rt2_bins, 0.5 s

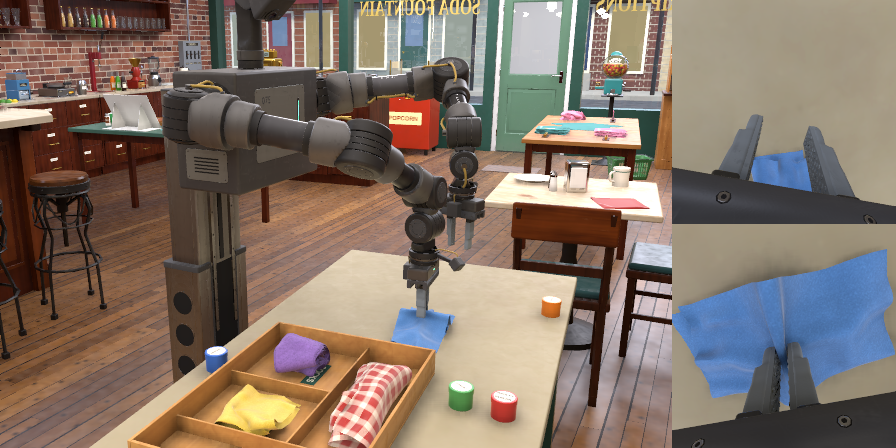R 496 25 47, 0 0 -100, 9 -100 0, 9. L 506 260 152, 0 0 -100, 97 -25 0, 40. Base. Camera 1000 -1350 657, -45 85 -26, 88 47 0

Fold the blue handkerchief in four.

0 128 128 171 128 128 128 245 128 128 128 128 128 128 163 128 128 128
